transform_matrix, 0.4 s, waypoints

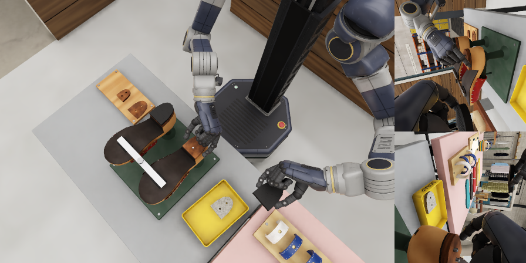R 510 80 181, 76 0 -65, 0 100 -1, 42, tips 15 9 124, 16 86 126, 6 45 64, -10 43 56, -22 41 51. L 488 321 265, 83 -9 -56, 10 99 0, 33, tips 15 -14 124, 15 -78 125, 7 -45 62, -10 -43 56, -22 -42 51. Base. Camera 667 263 949, -23 -26 -94, -71 70 -2
right matrix: -0.649 -0.005 0.761 0.510 -0.008 1.000 -0.001 0.080 -0.761 -0.007 -0.649 0.181; gripper: 0.042; thumb: 0.015 0.009 0.124; index: 0.016 0.086 0.126; middle: 0.006 0.045 0.064; ring: -0.010 0.043 0.056; little: -0.022 0.041 0.051
left matrix: -0.553 0.103 0.827 0.488 0.058 0.995 -0.085 0.321 -0.831 0.001 -0.556 0.265; gripper: 0.033; thumb: 0.015 -0.014 0.124; index: 0.015 -0.078 0.125; middle: 0.007 -0.045 0.062; ring: -0.010 -0.043 0.056; little: -0.022 -0.042 0.051
base: 0.000 0.000 0.000

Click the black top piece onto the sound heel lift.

right matrix: -0.649 -0.004 0.760 0.505 -0.008 1.000 -0.001 0.058 -0.760 -0.007 -0.649 0.230; gripper: 0.048; thumb: 0.015 0.003 0.124; index: 0.015 0.091 0.126; middle: 0.006 0.044 0.073; ring: -0.010 0.041 0.063; little: -0.021 0.039 0.056
left matrix: -0.568 0.061 0.821 0.497 0.033 0.998 -0.052 0.230 -0.822 -0.002 -0.569 0.257; gripper: 0.018; thumb: 0.016 -0.040 0.118; index: 0.017 -0.051 0.119; ring: -0.010 -0.044 0.055; little: -0.021 -0.041 0.052
